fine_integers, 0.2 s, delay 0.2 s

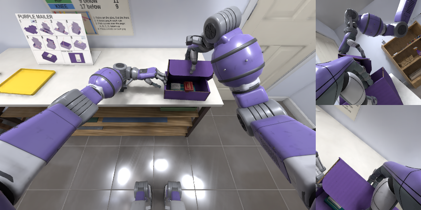R 598 -153 173, -5 0 -100, 100 8 -5, 57, tips 15 9 123, 21 82 125, 4 81 125, -13 80 122. L 577 -20 75, -1 -70 -72, 3 72 -70, 26, tips 15 -26 125, 23 -67 126, 6 -68 125, -10 -40 66. Base. Head 0 56. Camera 157 0 492, 56 0 -83, 0 -100 0
59793,-15268,17302,-21086,-22835,572,5715,1510,931,12337,2115,8235,12541,374,8058,12514,-1263,8048,12204,57678,-2038,7478,-484,-29082,11799,2632,1516,-2623,12494,2301,-6710,12550,647,-6799,12548,-997,-4039,6610,0,0,0,7,9779

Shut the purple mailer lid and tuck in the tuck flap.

59085,-15259,16237,-21429,-23215,-352,3919,1518,1899,12386,2117,7677,12544,375,7840,12524,-1264,7495,12202,57676,-2005,6602,-431,-29142,11502,1126,1527,-2636,12493,2402,-6708,12452,568,-5608,12236,-996,-4039,6620,-7,17,-2,9,9777
